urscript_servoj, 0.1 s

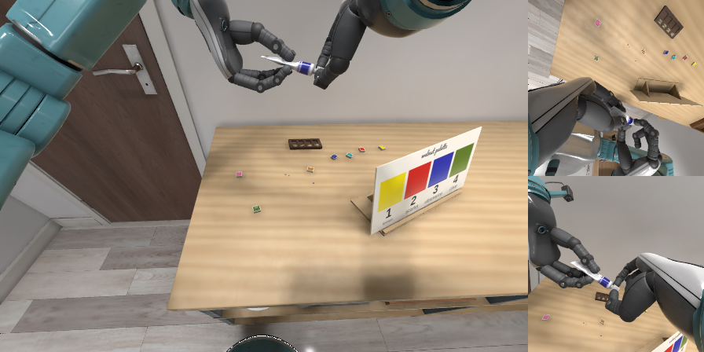R joints 131 33 -73 121 -111 97 -76, 519 -64 1105, 32 30 -90, 94 -23 25, 1, tips 18 35 106, 19 57 109, 6 45 63. L joints 115 22 -62 71 129 -95 149, 529 -10 1120, -22 -97 -11, 21 -16 97, 3, tips 15 -36 124, 24 -54 125, 7 -54 125. Torso joints 150. Base. Head 3 47. Camera 221 4 1200, 68 3 -73, 5 -100 0
servoj([2.2937, 0.5683, -1.2664, 2.1091, -1.9405, 1.6914, -1.3297]) # right
rq_move(253) # right
set_thumb([0.018, 0.035, 0.106]) # right
set_index([0.019, 0.057, 0.109]) # right
set_middle([0.006, 0.045, 0.063]) # right
servoj([2.0022, 0.3761, -1.0762, 1.2347, 2.2463, -1.6500, 2.5979]) # left
rq_move(248) # left
set_thumb([0.015, -0.036, 0.124]) # left
set_index([0.024, -0.054, 0.125]) # left
set_middle([0.007, -0.054, 0.125]) # left
set_torso([0.150])
set_base([0.000, 0.000, 0.0000])
set_head([0.0510, 0.8204])

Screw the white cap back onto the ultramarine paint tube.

rq_move(255) # right
set_thumb([0.020, 0.051, 0.096]) # right
set_index([0.021, 0.041, 0.098]) # right
servoj([2.0158, 0.3773, -1.0821, 1.2522, 2.2359, -1.6415, 2.6274]) # left
rq_move(255) # left
set_thumb([0.016, -0.038, 0.124]) # left
set_index([0.023, -0.052, 0.125]) # left
set_middle([0.007, -0.053, 0.125]) # left
